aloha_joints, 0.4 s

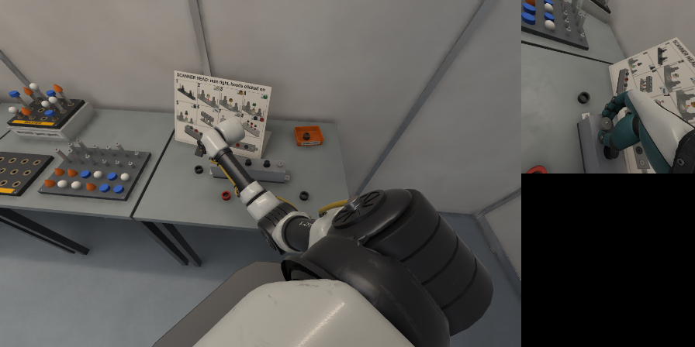R joints 24 8 84 8 -71 -2, 569 -286 913, -1 -1 -100, 100 2 -1, 28, tips 14 25 125, 24 68 125, 7 68 125, -10 41 63, -22 40 56. Torso joints 444. Base. Head -41 53. Camera 48 -53 1539, 45 -40 -80, -66 -75 0
[0.411, 0.138, 1.463, 0.141, -1.233, -0.040, 0.29, 0.014, 0.025, 0.125, 0.024, 0.068, 0.125, 0.007, 0.068, 0.125, -0.010, 0.041, 0.063, -0.022, 0.040, 0.056, 0.444, 0.000, 0.000, 0.000, -0.719, 0.921]

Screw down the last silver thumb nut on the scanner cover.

[0.598, 0.292, 1.216, 0.757, -1.442, -0.919, 0.29, 0.015, 0.026, 0.125, 0.024, 0.067, 0.125, 0.007, 0.068, 0.126, -0.010, 0.041, 0.065, -0.021, 0.040, 0.059, 0.444, 0.000, 0.000, 0.000, -0.719, 0.920]
